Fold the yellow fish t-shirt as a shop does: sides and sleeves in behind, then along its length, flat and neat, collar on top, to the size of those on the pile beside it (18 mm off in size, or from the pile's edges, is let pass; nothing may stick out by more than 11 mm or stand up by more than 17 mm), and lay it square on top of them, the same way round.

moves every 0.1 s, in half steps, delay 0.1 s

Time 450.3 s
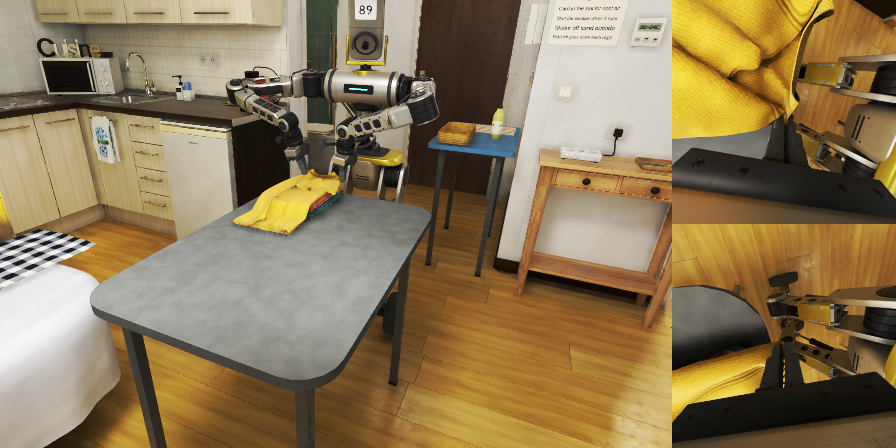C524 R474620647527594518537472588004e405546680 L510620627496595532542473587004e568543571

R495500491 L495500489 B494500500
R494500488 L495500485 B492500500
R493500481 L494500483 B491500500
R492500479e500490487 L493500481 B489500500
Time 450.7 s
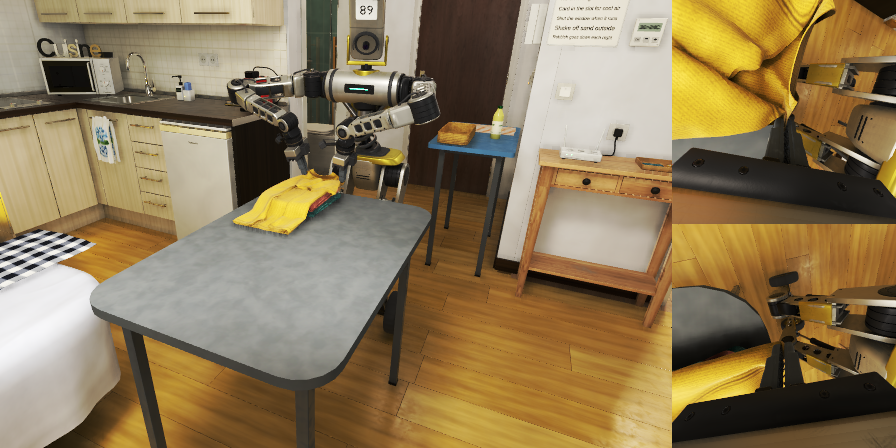C524 R474620647527594519537472588004e407546682 L510620627496595532541473587004e570543574

R491500478e502492486 L491500478e504498498 B488500500
R490500476 L490500476e504494498 B486500500
R489500474 L489500474e500496500 B486500500
R488500472 L488500472e500498500 B485500500
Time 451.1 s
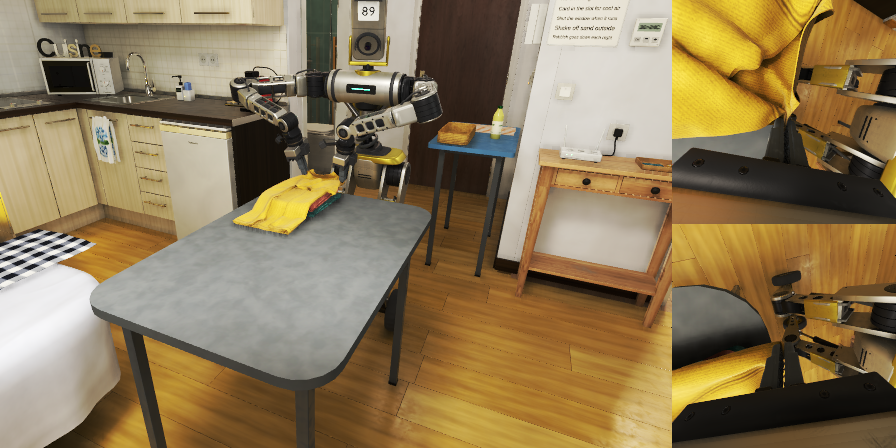C524 R474620647527594519537472588004e409545684 L510620627496595532542473587004e573543579

R487500471 L487500471 B484500500
R488500472 L487500471 B484500500
R488500472 L488500472 B484500500
R487500471 L488500472 B484500500
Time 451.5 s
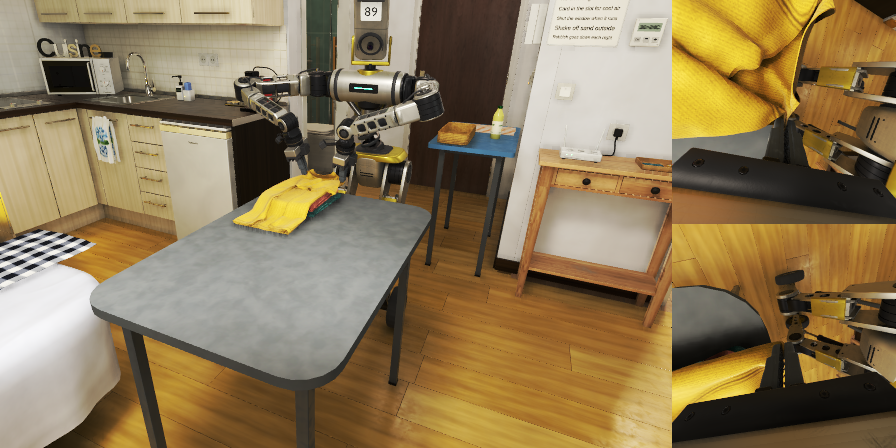C524 R474620647527594519537472588004e413545687 L510620627496595532542473587004e576543585

R488500472 L488500472 B485500500
R489500474 L487500475 B486500500
R489500474 L488500477 B487500500
R489500479 L491500478 B487500500
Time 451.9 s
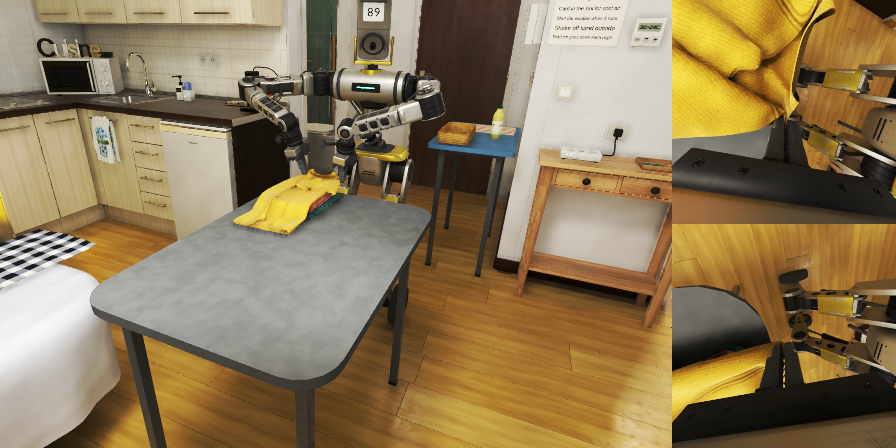C524 R474620647527594519537472588004e416545690 L510620627496595532541473587004e578544591

R491500482 L492500479 B488500500
R494500483 L491500482 B490500500
R495500485 L493500486 B492500500
R495502489 L496500488 B494500500
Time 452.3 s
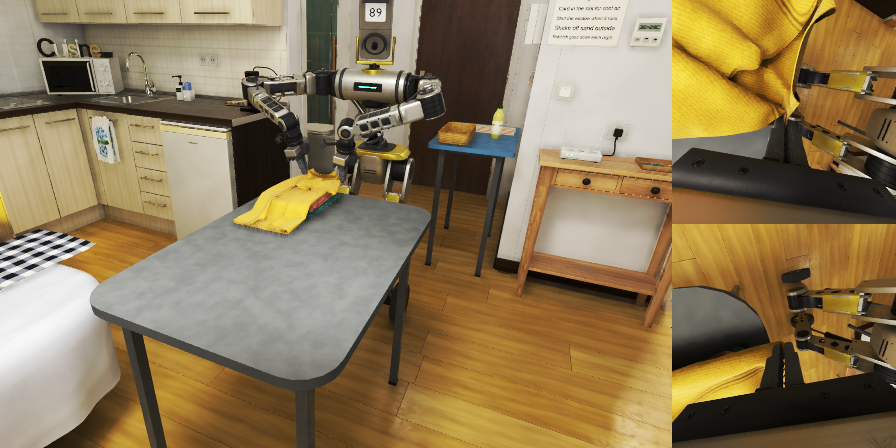C524 R474620647527594518537472588004e418545692 L510620628496595531542473587004e579544596

R496500493 L498500492 B496500500
R498500496
R499500498
hold
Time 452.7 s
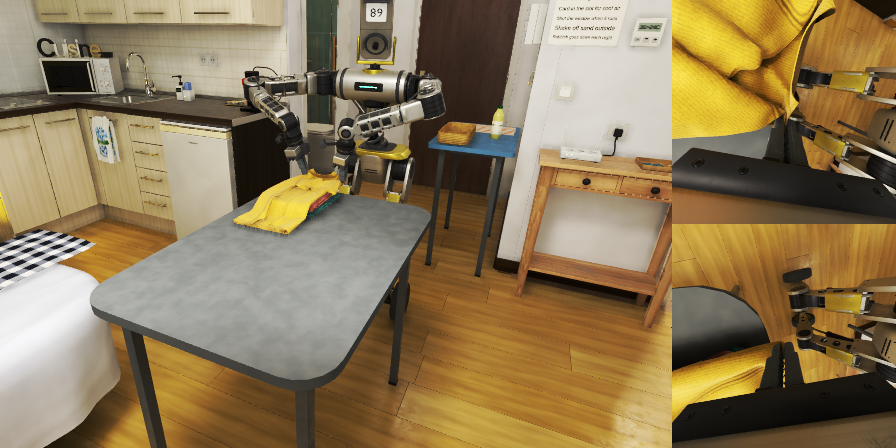C524 R474620647527594519537472588004e419545693 L510620628496595532541473587004e579544596

hold
R500500500
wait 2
R500500500496500502500 L500502500495500503500
R500502500491500505500 L500502500489498505500
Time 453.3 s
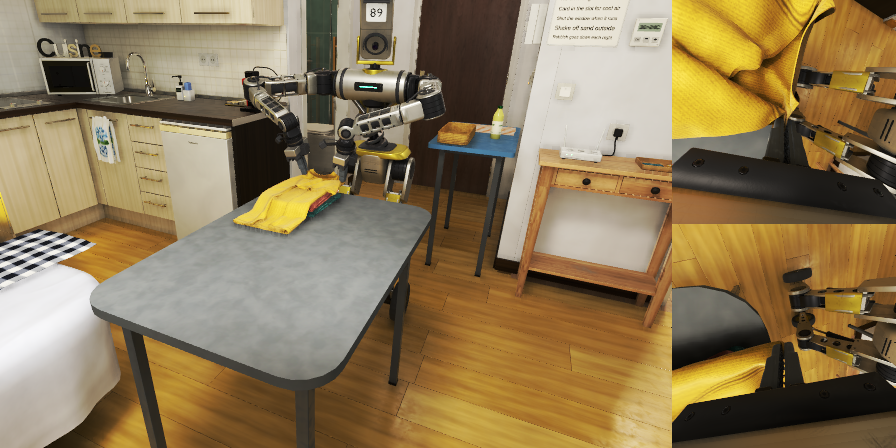C524 R474620647527595518537472588004e419545693 L510620627495595531542474587004e580544596

R500502500488502506500 L500502500484498508500
R500502500483502506500 L500502500482498509500
R500504500481502507500 L500504500478498509500
R500504500479502508500 L499504498474498511500
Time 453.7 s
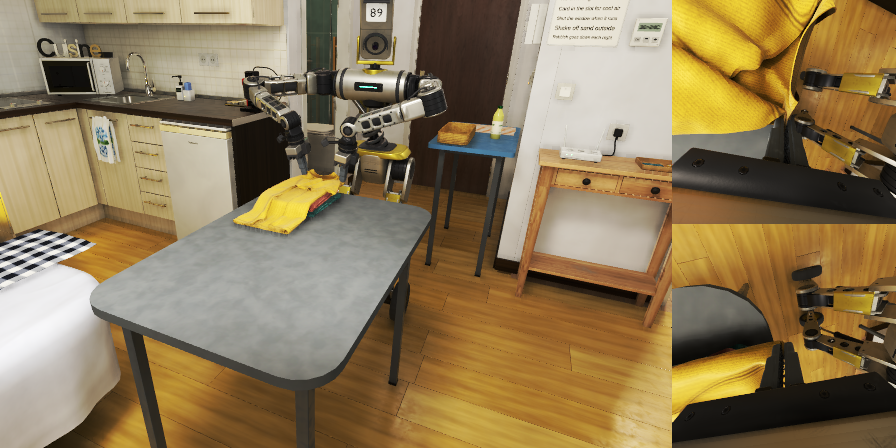C524 R474620647523597508539484591004e418545697 L510621627489598519541487590004e580541596

R500504500479502511500 L500504500472498512500
R500502500479502511500 L500504500471496515500
R500502500476502510500 L500504500469496514500
R498504501474502511500 L500504500469498514500
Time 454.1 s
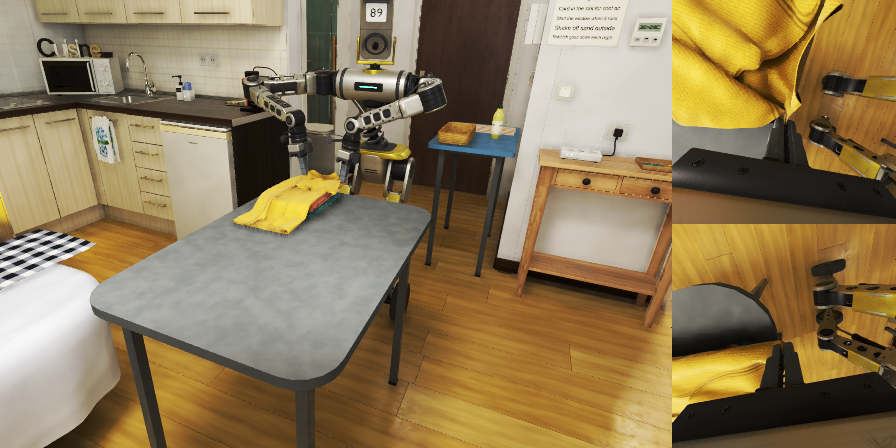C524 R474621647515598491541502591004e417545701 L510622627479598498540511591004e578538597

R500502500475502513500 L499502498469498514500
R500502500475504513500 L499502498470496515500
R500502500474504511500e500508513 L499500498470496515500e474512506
R500500500476502510500 L500500500469498514500
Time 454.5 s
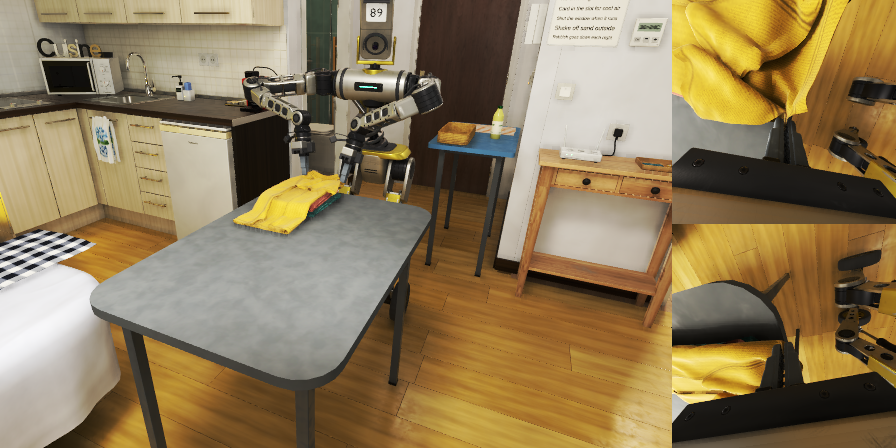C524 R474621647506596472542523588004e416547705 L510622627469592475535535587004e574540597

R499498498476502510500 L500498500471498513500
R500500500479502511500 L500500500475498513500
R500502500482500509500 L498500501477498512500
R499502498484500508500 L498498501479498511500
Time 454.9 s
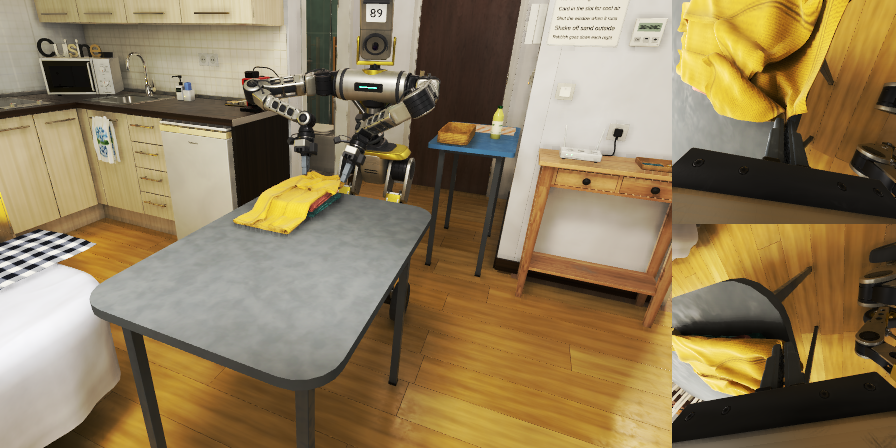C524 R474621647498590457541540582004e416550708 L510622627461581457529556578004e568545599

R499500498488502504500 L501500502483498506500
L502500499487498505500
R500500500498500501500
L500500500496500502500
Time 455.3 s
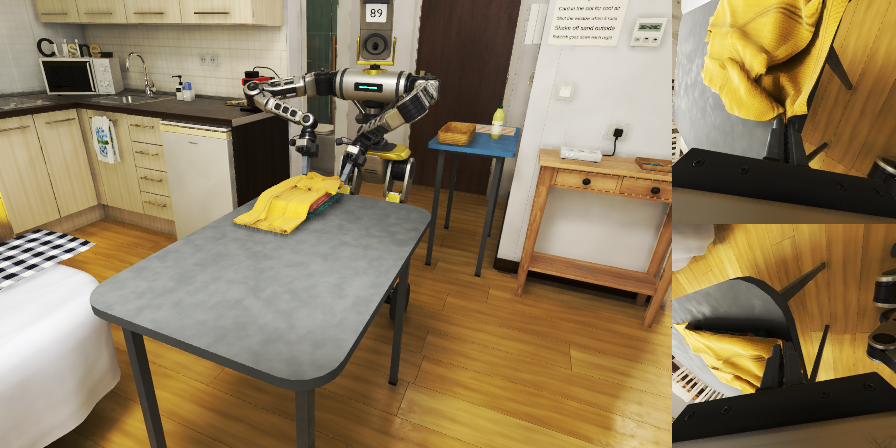C524 R474621647496587451540547579004e417552708 L510622627457573447525566571004e565548601

hold
hold
hold
L500502500502498499508
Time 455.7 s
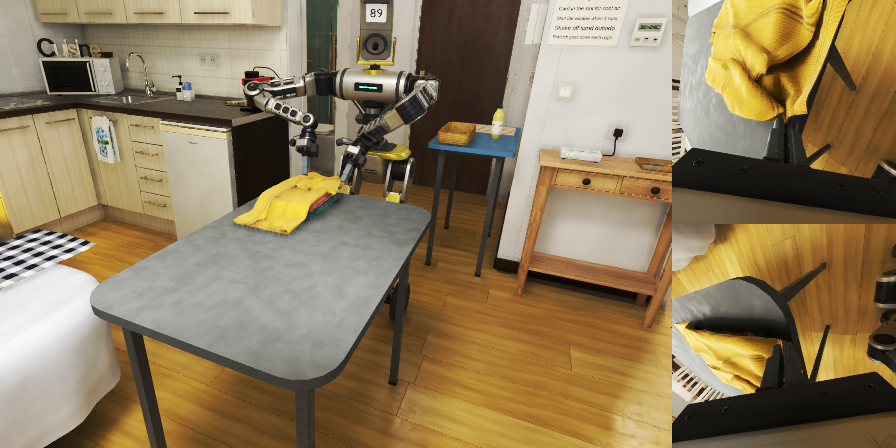C524 R474621647495587450540547579004e417552708 L510622627457573446525567570004e565548601

L502502499502498499518
L504502498
L506500499500500500504
L511494503
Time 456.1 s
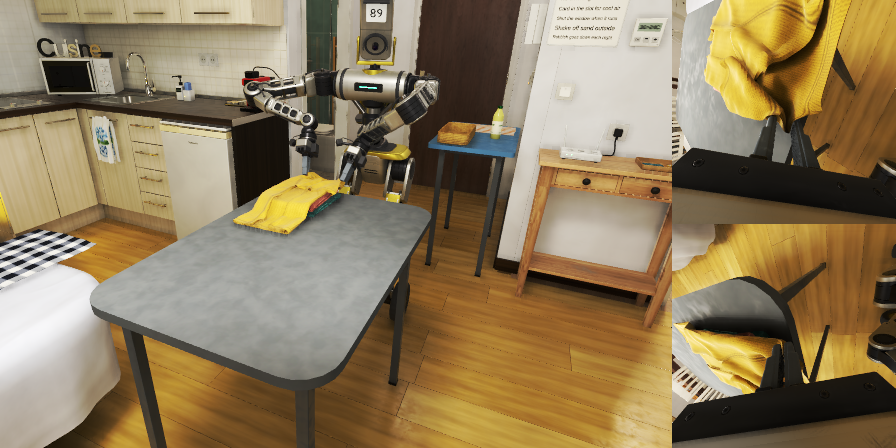C524 R474621647495587450540547579004e417552708 L511622627458573447524566571026e565548601

L515488508
L514488506502500499500
L513492503504498500500
L512494501505496502500
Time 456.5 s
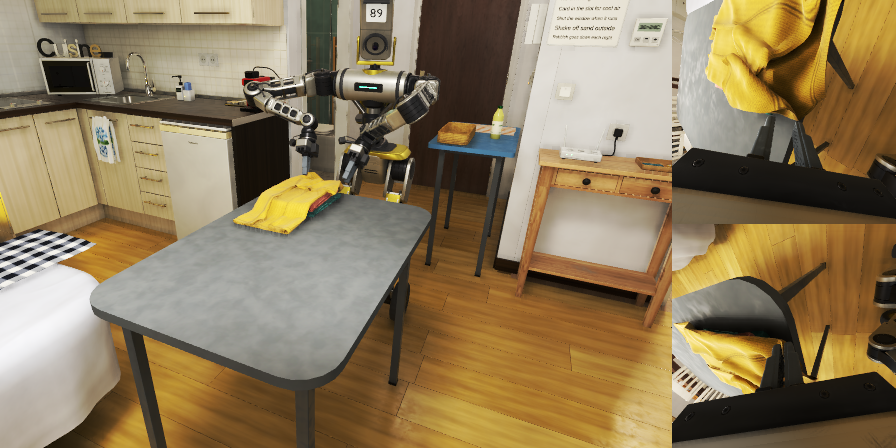C524 R474621647495587450540547579004e417552708 L514620628458574447524565572026e567547600

L513492503507496501500
L512490501506498499500
L513488500508498498503
L514488497509496500500e521482494
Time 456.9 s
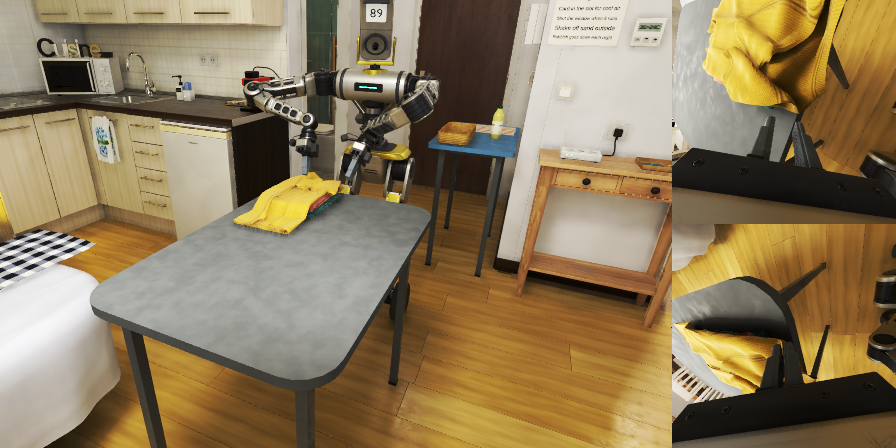C524 R474621647495587450540547579004e417552708 L516618629459576450523562575026e571545598

L513486495510494502500
L513484495513492500500
L512482494516488501500
L510478488519484502500
